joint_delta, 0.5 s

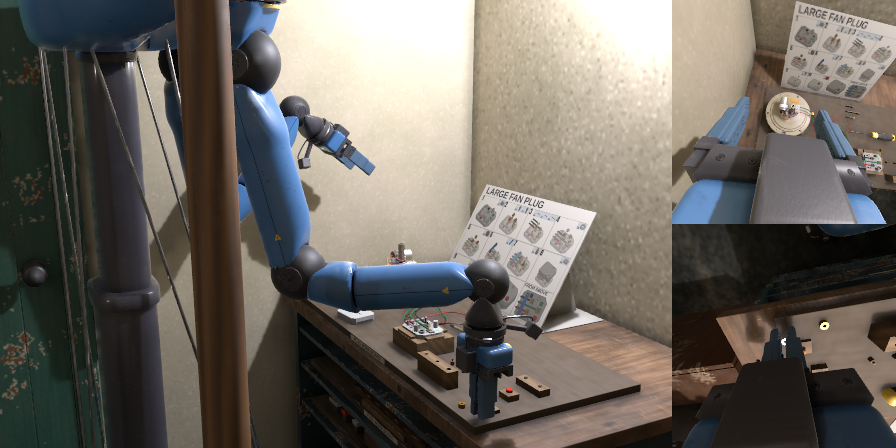R joints 41 7 90 0 -97 139, 383 -476 41, 0 0 -100, 0 100 0, 11. L joints 7 2 142 6 -95 -5, 513 250 348, 77 0 -64, 0 -100 0, 94. Torso joints 832. Base. Camera -318 -1448 638, 40 89 -23, 91 -41 -2

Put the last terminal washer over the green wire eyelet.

R382471660502360429499 L501500500501500500500 B500500500
